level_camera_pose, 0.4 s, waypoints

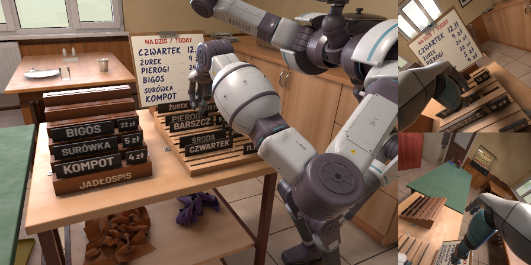R -156 -57 1051, 0 100 0, -95 0 -30, 119, tips 21 -14 152, 30 130 154, 6 130 155. L 6 349 969, -6 99 13, 40 15 -90, 15, tips 21 -40 153, 33 -75 154, 9 -76 155. Base. Camera 454, 0 42 91, 100 -1 0
R461486513500600500405500470119t500500500i500500500m500500500 L501587492494599513540515410015t500500500i500500500m500500500 B500500500

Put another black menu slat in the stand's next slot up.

L501588492494599514540515409015m500499500
